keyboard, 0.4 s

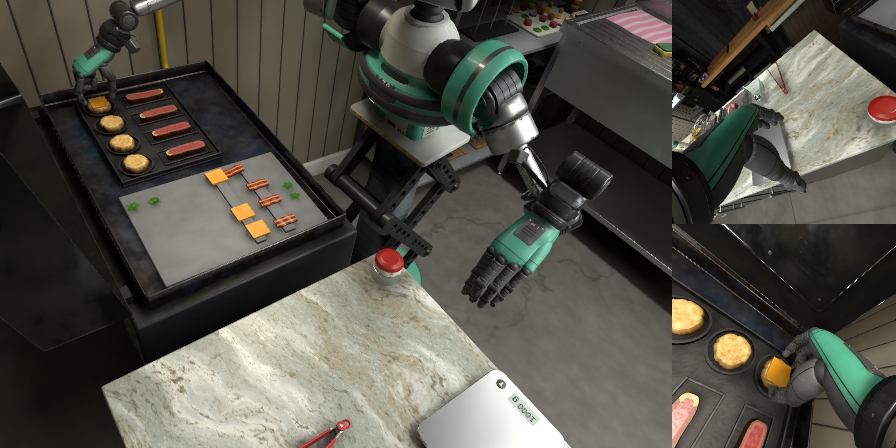R -512 801 1129, 0 100 -1, -81 0 -58, 35, tips 14 13 124, 15 81 125, 6 43 73, -10 40 65, -22 39 59. L 362 654 533, 0 100 0, 76 0 65, 96, tips 15 12 123, 21 -106 124, 4 -106 125, -13 -107 122, -28 -104 102. Base. Camera 848, 10 72 69, 99 -14 0

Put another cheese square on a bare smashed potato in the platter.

R> d59 r14 s48
